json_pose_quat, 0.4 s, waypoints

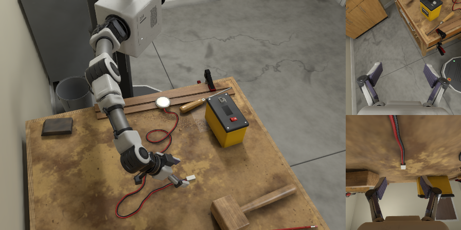R 620 -632 943, 48 49 -73, -71 70 1, 80. L 588 218 1241, 48 -54 -69, -88 -34 -34, 96. Camera 840 -1163 1924, -28 58 -76, 89 46 2
{"right": {"position": [0.620, -0.632, 0.943], "rotation": [0.339, -0.356, 0.858, 0.145], "gripper": 0.080}, "left": {"position": [0.588, 0.218, 1.241], "rotation": [0.067, 0.722, -0.570, 0.386], "gripper": 0.096}}

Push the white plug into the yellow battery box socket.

{"right": {"position": [0.630, -0.622, 0.929], "rotation": [0.339, -0.358, 0.858, 0.140], "gripper": 0.040}, "left": {"rotation": [0.067, 0.722, -0.570, 0.387]}}
